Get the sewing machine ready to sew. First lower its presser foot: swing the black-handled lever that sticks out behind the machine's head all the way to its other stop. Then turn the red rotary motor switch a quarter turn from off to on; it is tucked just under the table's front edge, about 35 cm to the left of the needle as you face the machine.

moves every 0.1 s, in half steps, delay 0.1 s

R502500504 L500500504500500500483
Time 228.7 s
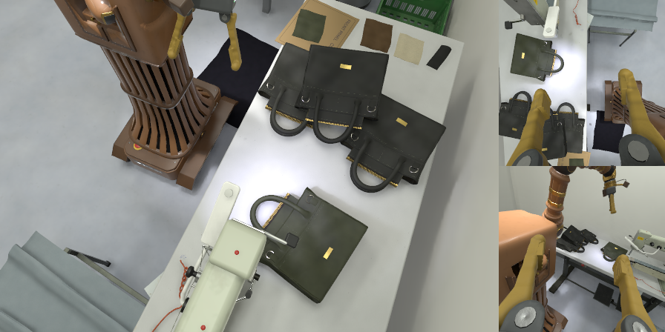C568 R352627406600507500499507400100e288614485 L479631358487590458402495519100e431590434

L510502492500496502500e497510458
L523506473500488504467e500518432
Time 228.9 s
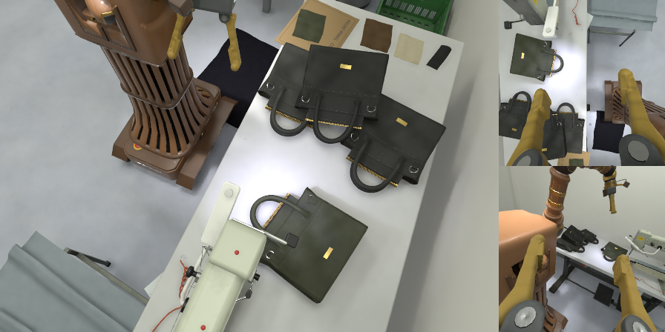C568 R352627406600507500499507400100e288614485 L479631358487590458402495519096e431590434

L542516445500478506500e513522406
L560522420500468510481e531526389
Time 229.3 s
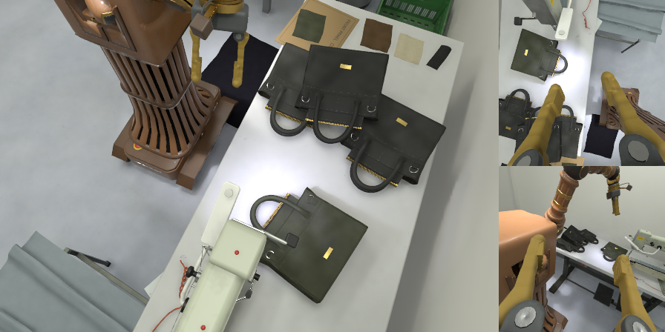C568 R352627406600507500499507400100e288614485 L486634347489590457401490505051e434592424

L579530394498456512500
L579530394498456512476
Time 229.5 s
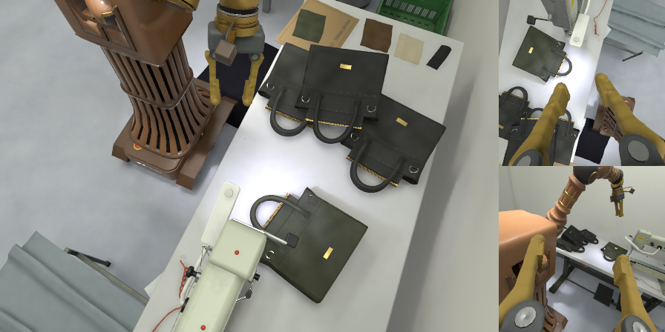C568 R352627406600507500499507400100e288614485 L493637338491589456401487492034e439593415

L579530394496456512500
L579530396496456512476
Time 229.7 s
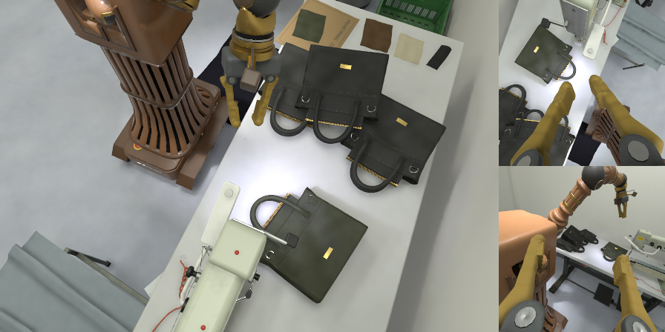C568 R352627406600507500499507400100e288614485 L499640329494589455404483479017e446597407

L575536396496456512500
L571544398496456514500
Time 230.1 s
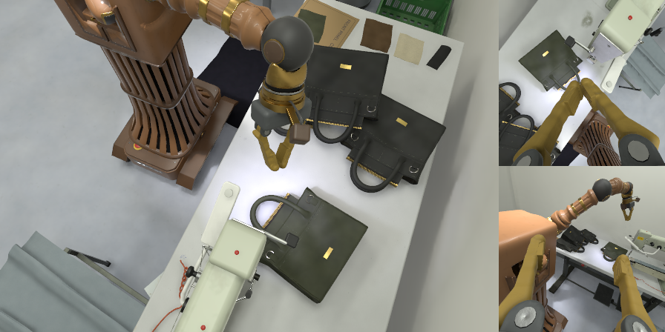C568 R352627406600507500499507400100e288614485 L512646310499589454414475455000e459606392

L543574413496456512500
L534582419496456512500
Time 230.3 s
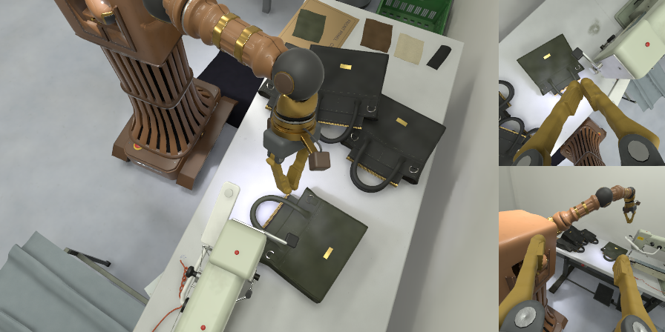C568 R352627406600507500499507400100e288614485 L517652301501589454422472444000e466613386

L524578433496462510500
L515568452498470508500
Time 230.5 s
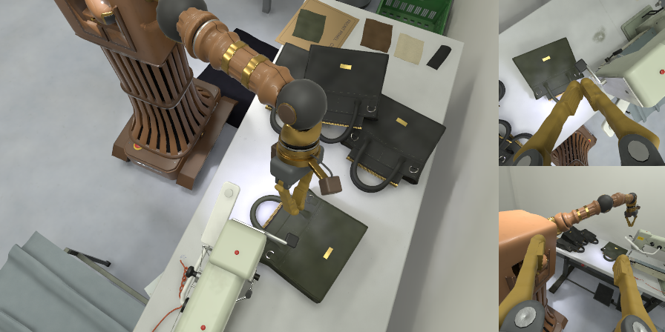C568 R352627406600507500499507400100e288614485 L520659294504589454431469434000e471621381

L507546474498480506500
L500524492
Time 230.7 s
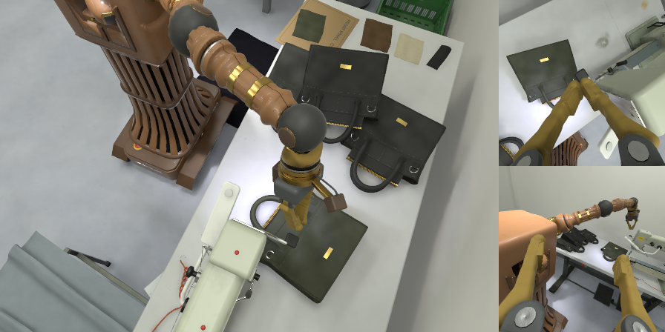C568 R352627406600507500499507400100e288614485 L522665289506589455438468429000e476627378

L498508504
hold
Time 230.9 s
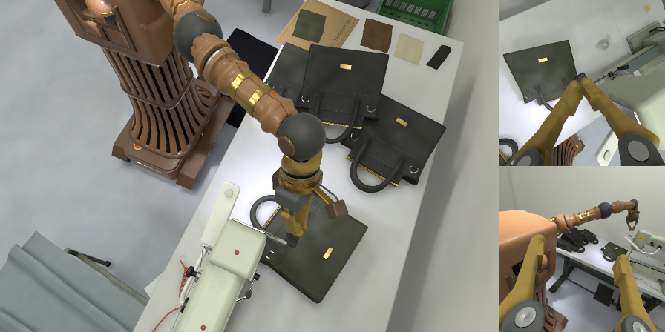C568 R352627406600507500499507400100e288614485 L522667288506589455440467427000e477630377

hold
hold
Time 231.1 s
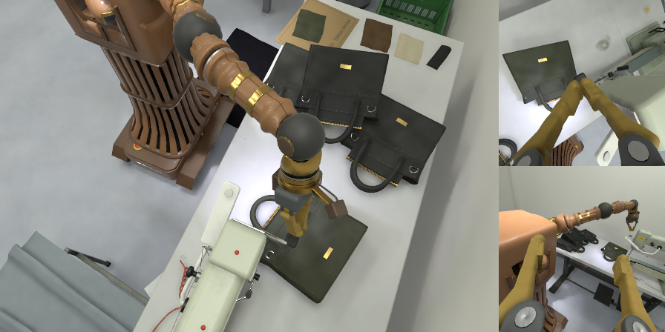C568 R352627406600507500499507400100e288614485 L522667288506589454440467427000e477630377

hold
hold
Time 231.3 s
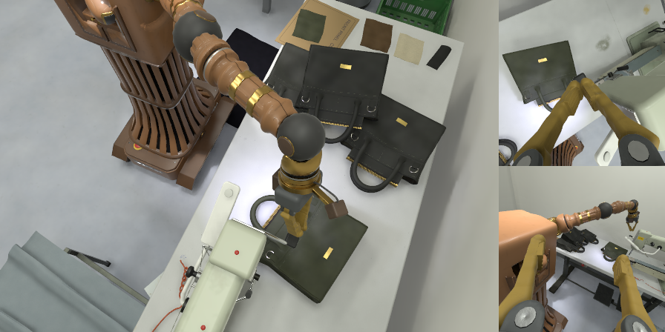C568 R352627406600507500499507400100e288614485 L522667288506589454440467427000e477630377

L498498512
hold
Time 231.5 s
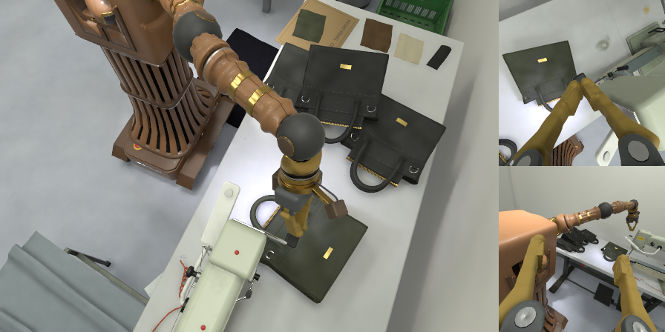C568 R352627406600507500499507400100e288614485 L522667288506589454440467427000e477630377

hold
hold
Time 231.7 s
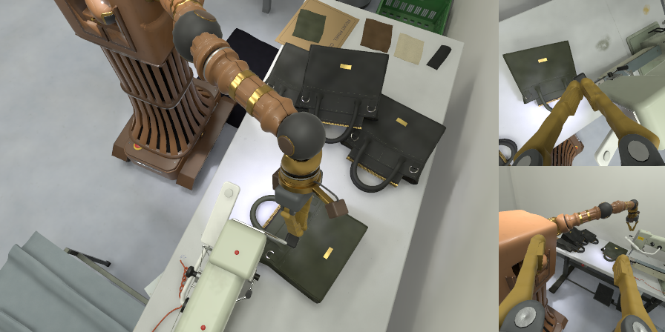C568 R352627406600507500499507400100e288614485 L522667288506589454440467427000e477630377

L498504510
L500518504498498500500
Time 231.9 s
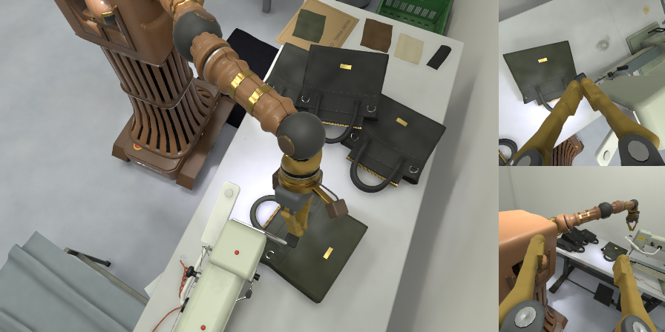C568 R352627406600507500499507400100e288614485 L522667288506589454440467427000e477630377

L502534496
L504548492
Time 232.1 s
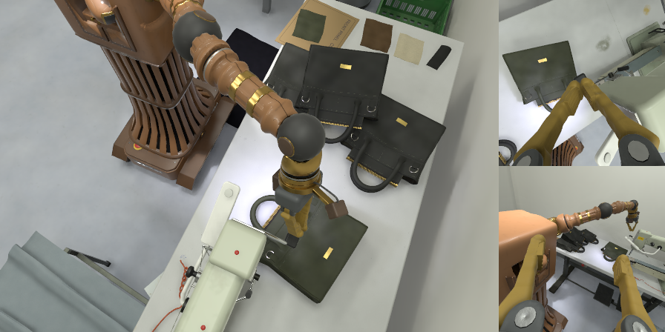C568 R352627407600507500499507400100e288614485 L522668287507589454441467427000e477631377

L504554494
L498554502498496506500
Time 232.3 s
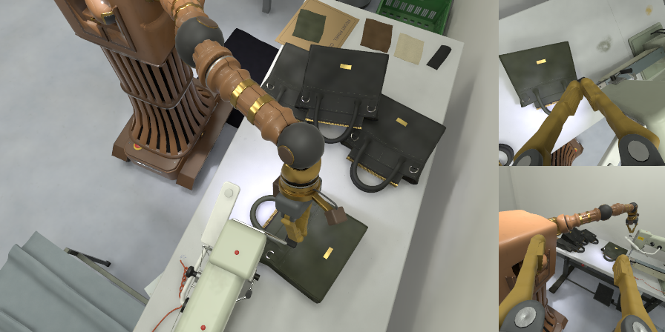C568 R352627406600507500499507400100e288614485 L523673286507589454441466427000e478633376

L492550510500492510500
L484548516501490518500
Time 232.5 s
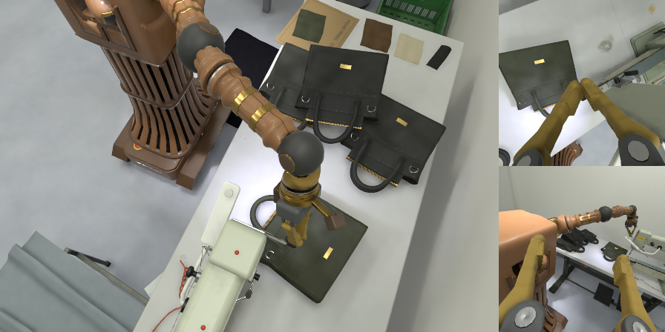C568 R352627406600507500499507400100e288614485 L523677285506589454442465426000e478635375

L481550519505490522500
L475546521507490526500
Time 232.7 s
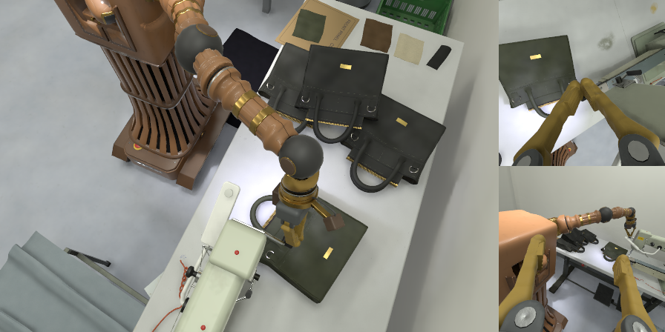C568 R352627406600507500499507400100e288614485 L522682286502589454447462424000e477636375

L469542523507492526500
L467534525509494526500
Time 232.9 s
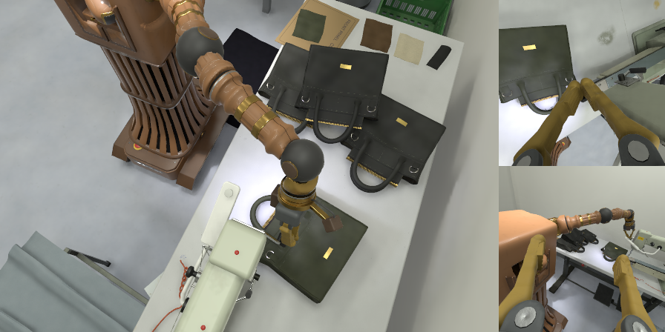C568 R352627406600507500499507400100e288614485 L520686287497590456452460422000e477637374

L465526525509494524500
L469518523511496520500
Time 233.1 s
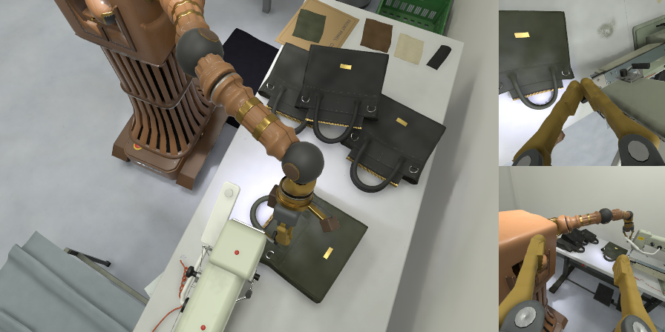C568 R352627406600507500499507400100e288614485 L517689288491590458457459420000e477638374

L471512523508496516500
L477508519506498510500
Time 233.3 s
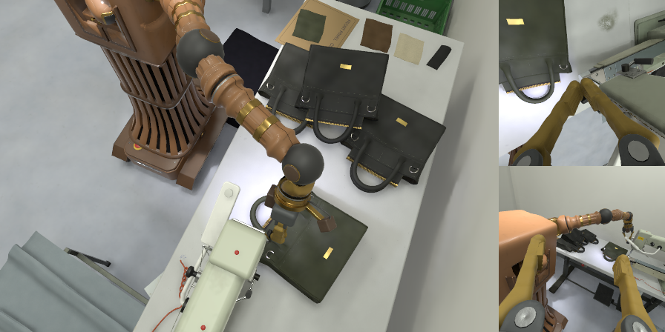C568 R352627406600507500499507400100e288614485 L514690289486591461460459418000e477638374

L480504517
L488500512500500502500
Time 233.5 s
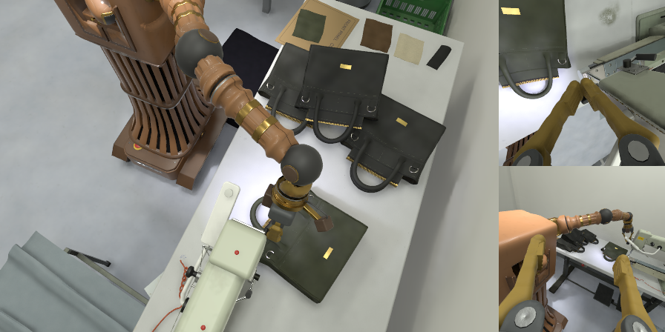C568 R352627406600507500499507400100e288614485 L512691290484591463462459417000e477638374

hold
hold
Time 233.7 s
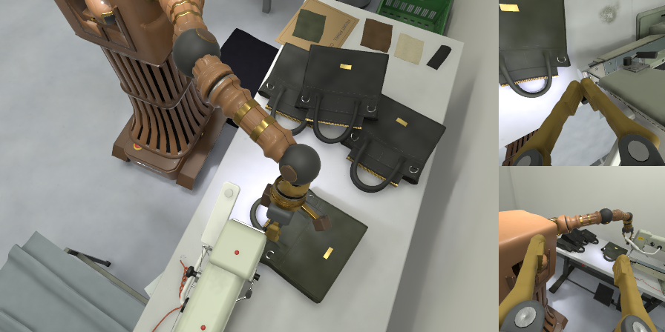C568 R352627406600507500499507400100e288614485 L512691290483591463462459417000e476638374

hold
hold
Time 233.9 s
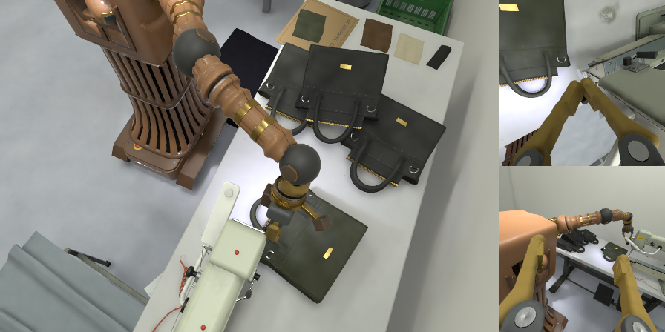C568 R352627406600507500499507400100e288614485 L512691290483591462462459417000e476638374

Le516514500
Le522506503
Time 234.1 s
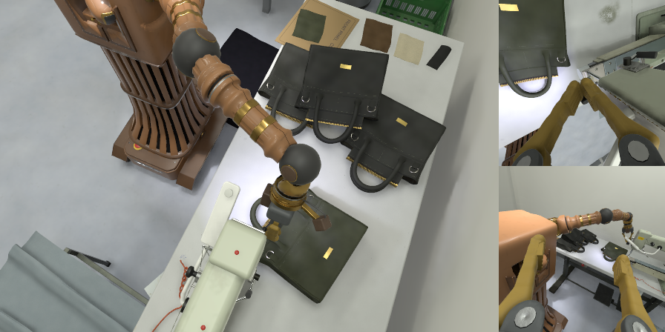C568 R352627406600507500499507400100e288614485 L512691290483591462462459417000e476638374

Le526504505
Le528508505
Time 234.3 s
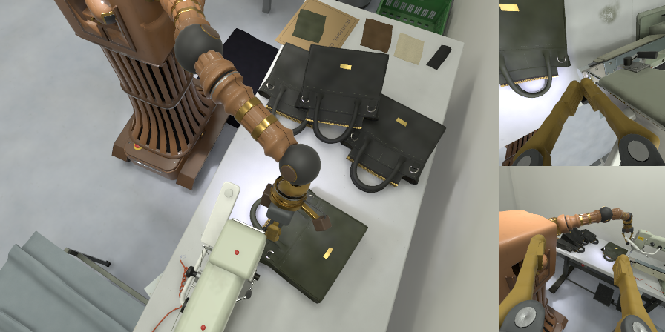C568 R352627406600507500499507400100e288614485 L512691290483591463462459417000e477636375

L496496510e526508505
L507496520494496500500e512490510
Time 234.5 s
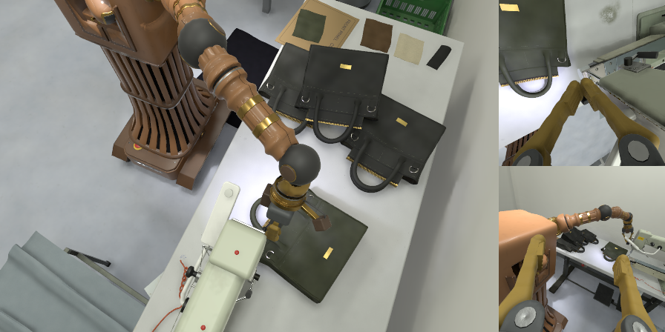C568 R352627406600507500499507400100e288614485 L512691290483591463462459417000e479634376

L519498533486492498500e498466516
L532504557478486495500
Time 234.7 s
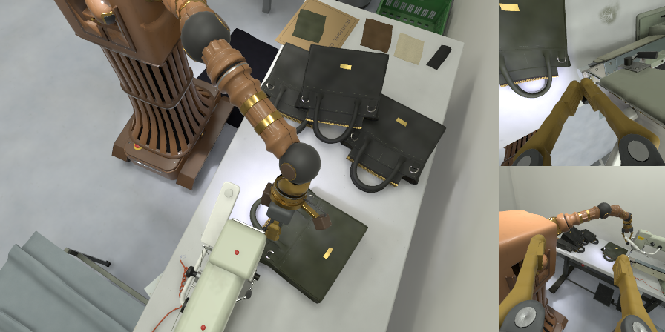C568 R352627406600507500499507400100e288614485 L512691291484591461463458417000e481631378

L538510575474480491500
L535520589474474487500
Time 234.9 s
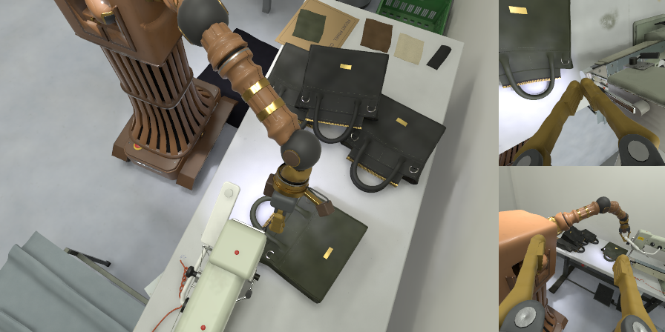C568 R352627406600507500499507400100e288614485 L515692296487588454466452419000e480624382

L525530597474470485500
L509538598479468481500
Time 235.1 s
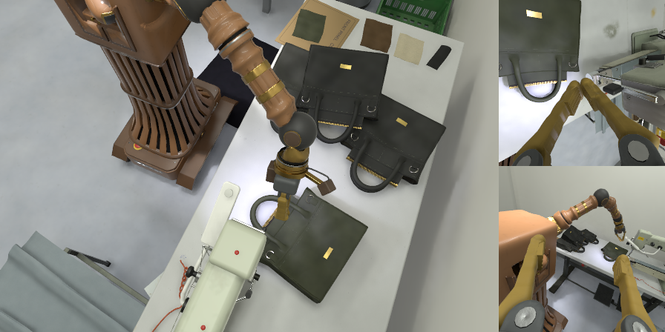C568 R352627406600507500499507400100e288614485 L518694303494584445471446421000e480615388

L495544592487468480500e522458553
L486546586495468480500e564478558
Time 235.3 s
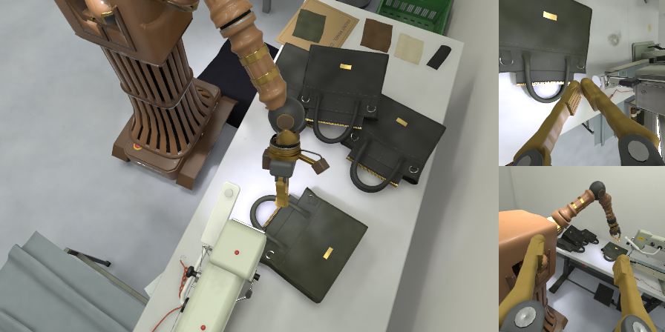C568 R352627406600507500499507400100e288614485 L518697311504580440475442422000e482608395

L472550583501468480500e594506555
L460548579505466478500e567520524
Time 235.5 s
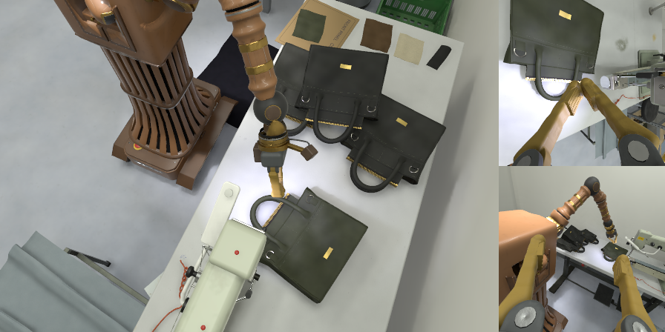C568 R352627406600507500499507400100e288614485 L516702318514578439480442421000e489605403

L450544575505464476500e485512472
L442542574507464474500e422502430
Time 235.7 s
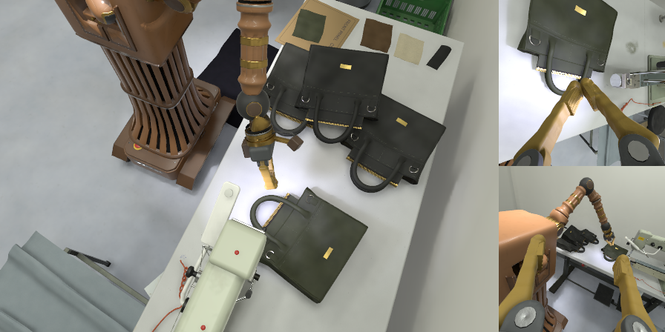C568 R352627407600507500499507400100e288614485 L512707325525578443484445418000e500606410

L440544572509462474500
L440546570511462476500
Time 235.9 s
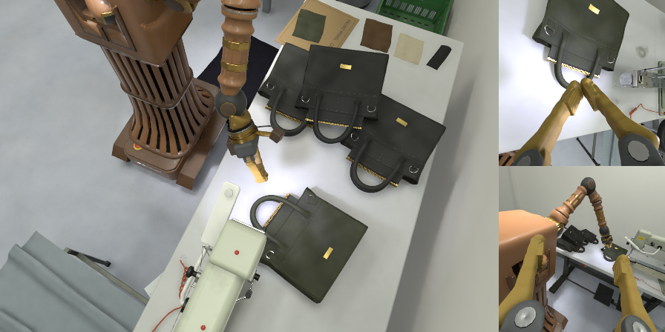C568 R352627406600507500499507400100e288614485 L506710330537577448489448416000e497606408

L440548570511462476500
L438546570511464476500
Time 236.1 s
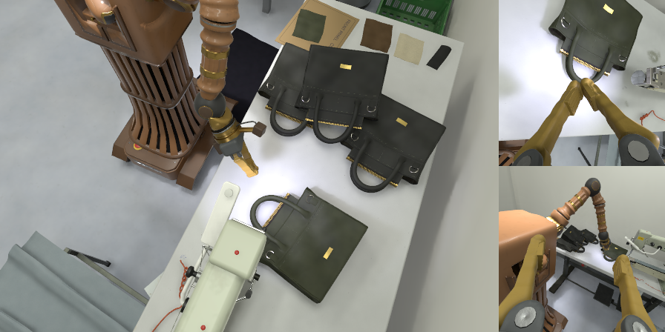C568 R352627407600507500499507400100e288614485 L501714336548575455496451413000e489606401

L436546572511464476500
L438546572511464476500
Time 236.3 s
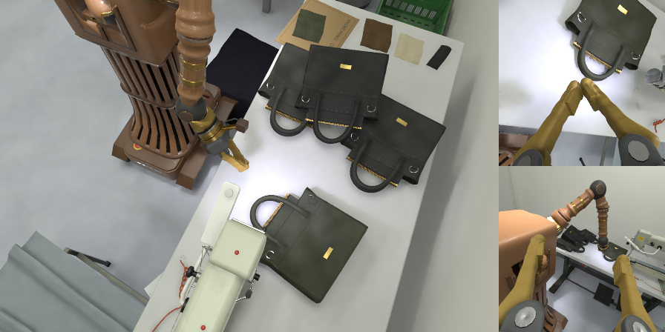C568 R352627406600507500499507400100e288614485 L495718342558572463502454411000e479607395

L438550574511464474500e384574425
L438552576511464474515
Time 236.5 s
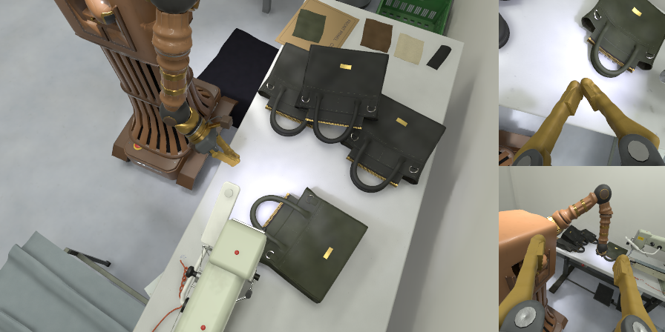C568 R352627406600507500499507400100e288614485 L490722348567569472508456410000e468611389

L440556580507464472500
L444560584505466470529
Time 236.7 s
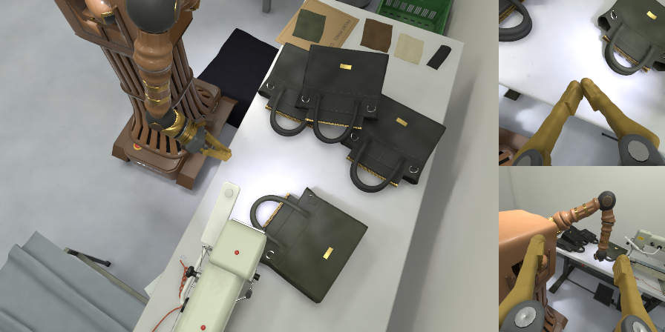C568 R352627406600507500499507400100e288614485 L484727354575563482514458410000e459617383

L453568587499470468500
L461576589495476464540
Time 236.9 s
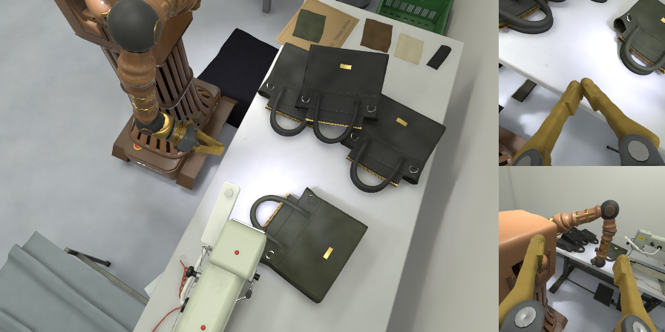C568 R352627406600507500499507400100e288614485 L479732361582556491519457412000e449624379

L478582585489486462540e397652475
L496584578483496462540e408664489
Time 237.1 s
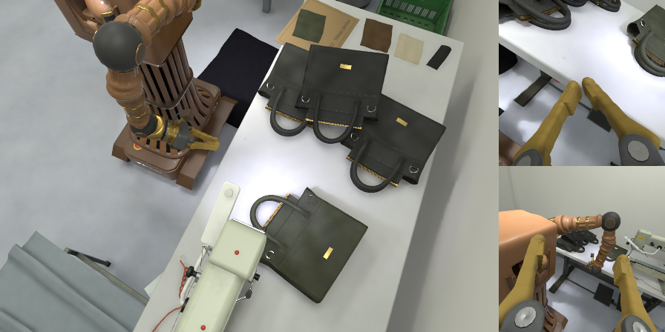C568 R352627406600507500499507400100e288614485 L476739369589546496520453414011e439635376

L512580566479506465500e422662502
L523576551479516467500
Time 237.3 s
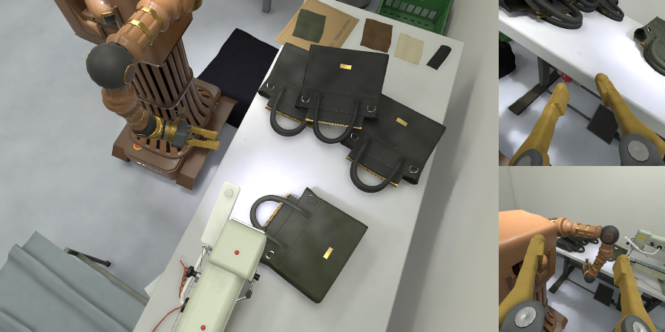C568 R352627406600507500499507400100e288614485 L475747375594535495515447417044e430648374

L529566537479524469500
L531560527479528473500
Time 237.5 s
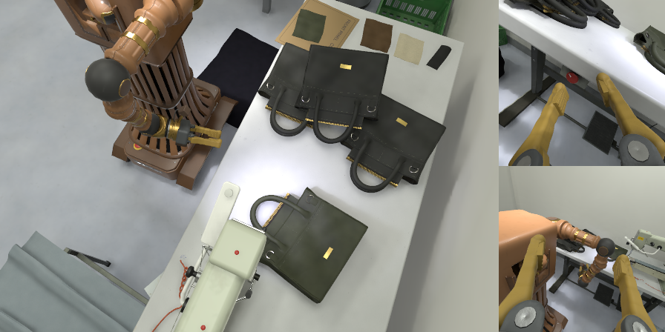C568 R352627406600507500499507400100e288614485 L478753379596524488505441420044e424662375

L529554519481532475500
L524548515481534477500
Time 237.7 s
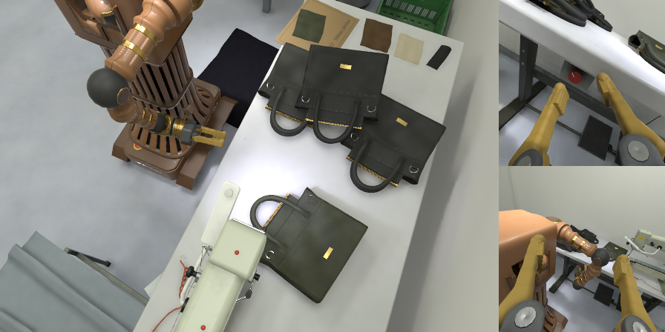C568 R352627406600507500499507400100e288614485 L480759381597515478493436424044e419674379

L520540511485532480500
L514530508488526486500
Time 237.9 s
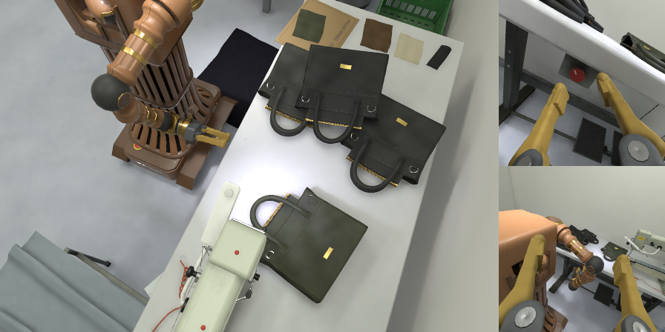C568 R352627406600507500499507400100e288614485 L482763382595506468480433429044e416685383

L508518504492518492500
L504508502496510496500
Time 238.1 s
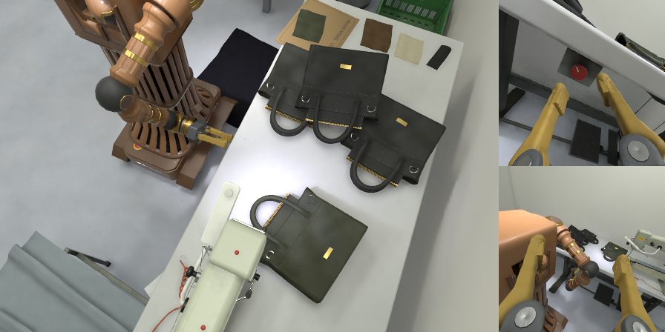C568 R352627406600507500499507400100e288614485 L483766383592501461472431433044e414693387

L502502502
hold
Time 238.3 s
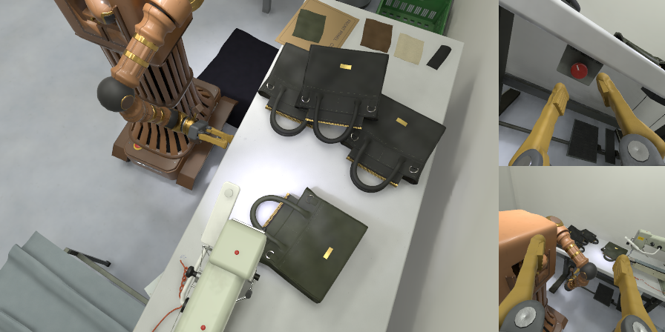C568 R352627406600507500499507400100e288614485 L484766383591499459470431434044e414696389

hold
L514498504502500500500e514500490
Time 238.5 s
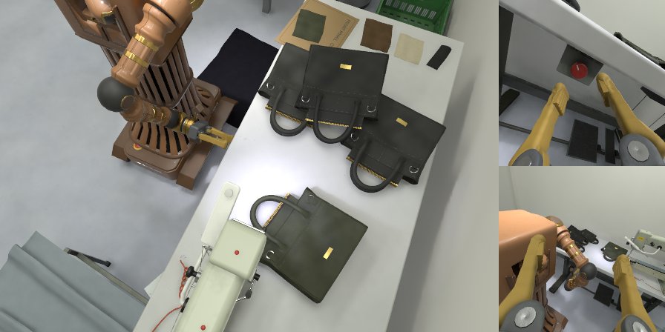C568 R352627406600507500499507400100e288614485 L484766383591499458469431434044e414697389

L528498503504500500500
L540498497
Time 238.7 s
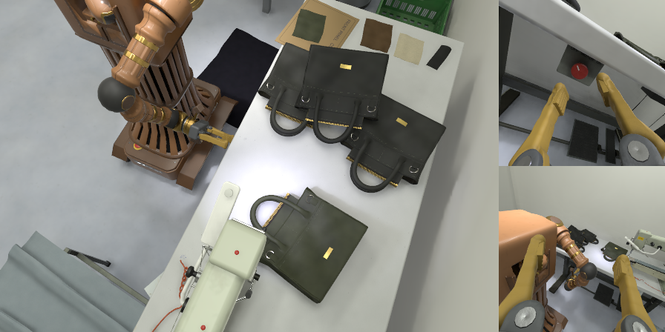C568 R352627406600507500499507400100e288614485 L485766383591500458469431434044e414697389

L544498491
L544496487
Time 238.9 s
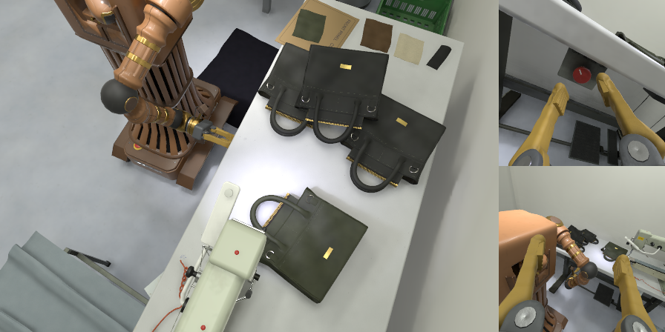C568 R352627406600507500499507400100e288614485 L488766382591500458469432433044e416697387

L544498485
L538498487
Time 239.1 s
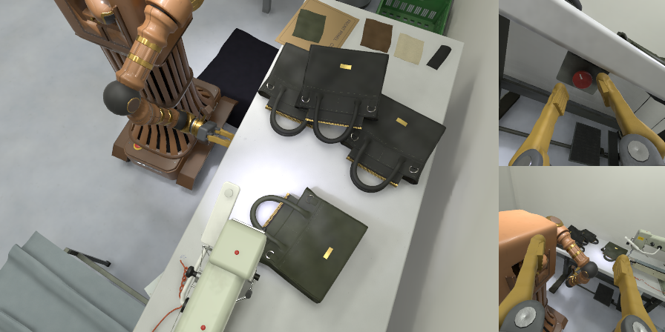C568 R352627406600507500499507400100e288614485 L492766381591500458469432433044e418697387

L526498489
L514498496
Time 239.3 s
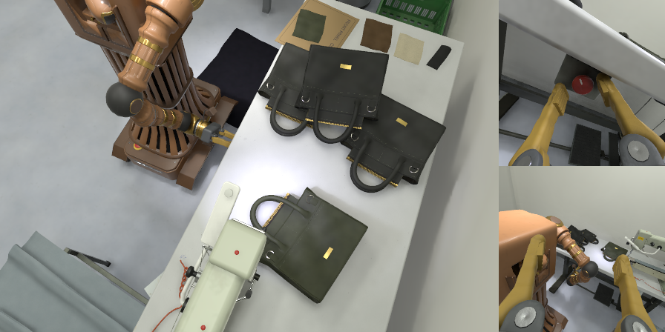C568 R352627406600507500499507400100e288614485 L495766380591500458469432433044e420698386

hold
hold
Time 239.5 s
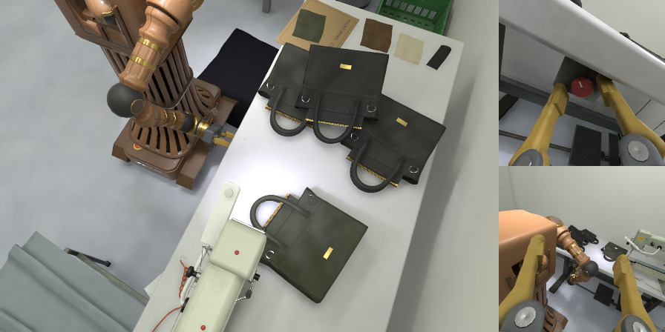C568 R352627406600507500499507400100e288614485 L496766379591500458469432433044e420698385

L502498502500500500482
hold
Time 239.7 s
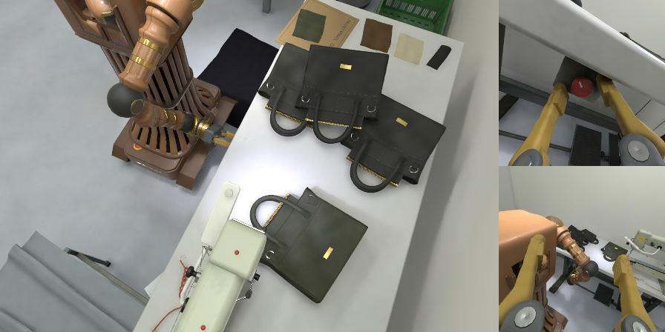C568 R352627406600507500499507400100e288614485 L496766379591500458469432433044e420698385

hold
hold
